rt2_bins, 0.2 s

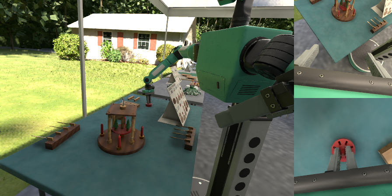R 292 -685 39, -11 18 -98, 87 50 0, 14. L 360 489 431, 21 -72 -66, -96 -28 -1, 110. Base. Camera 564 685 515, -17 -94 -30, -98 15 8

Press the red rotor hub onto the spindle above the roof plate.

0 128 128 128 128 128 128 255 128 128 128 128 128 128 0 128 128 128
